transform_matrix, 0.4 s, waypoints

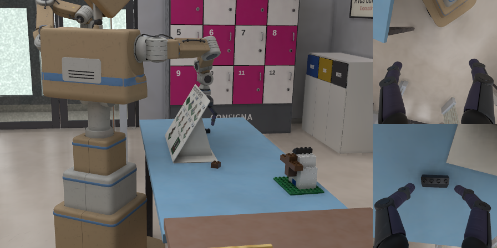R 453 -344 52, 0 0 -100, -65 76 0, 77, tips 0 -47 146, 0 47 147. L 309 240 295, 0 0 -100, -86 50 0, 126, tips 0 75 146, 0 -73 147. Base. Camera -1719 -1114 629, 90 36 -24, 37 -93 1
right matrix: -0.761 -0.648 -0.002 0.453 -0.648 0.761 0.001 -0.344 0.001 0.002 -1.000 0.052; gripper: 0.077; thumb: 0.000 -0.047 0.146; index: 0.000 0.047 0.147
left matrix: -0.503 -0.864 0.003 0.309 -0.864 0.503 0.004 0.240 -0.005 -0.001 -1.000 0.295; gripper: 0.126; thumb: 0.000 0.075 0.146; index: 0.000 -0.073 0.147
base: 0.000 0.000 0.000

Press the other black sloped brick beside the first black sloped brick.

right matrix: -0.763 -0.646 0.001 0.451 -0.646 0.763 0.005 -0.345 -0.004 0.003 -1.000 0.023
left matrix: -0.503 -0.865 0.002 0.309 -0.865 0.503 0.004 0.239 -0.005 0.000 -1.000 0.295
